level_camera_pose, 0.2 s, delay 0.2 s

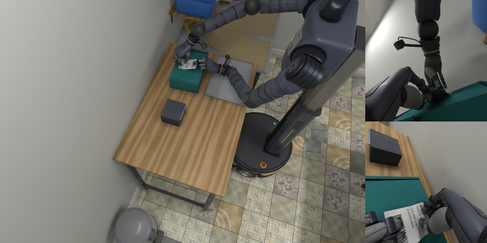R -14 1117 986, -3 100 -1, -90 -3 -44, 13, tips 15 33 124, 21 60 125, 4 60 125, -12 61 122, -27 63 109. L 65 1105 970, -92 35 20, 37 93 9, 0, tips 15 -40 124, 23 -49 125, 6 -53 125, -10 -43 56, -22 -42 51. Base. Camera 1217, -1 89 46, 100 1 0
R497779497497600499410497456013t500500500i500500500m500500500r500500500l500500500 L516776492408535520537593509000t500500500i500500500m500500500r500500500l500500500 B500500500

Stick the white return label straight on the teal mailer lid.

R497780497497600499410497456012t500501501m500501500l500501500 Lt502490497i499502499m499503498l501501501
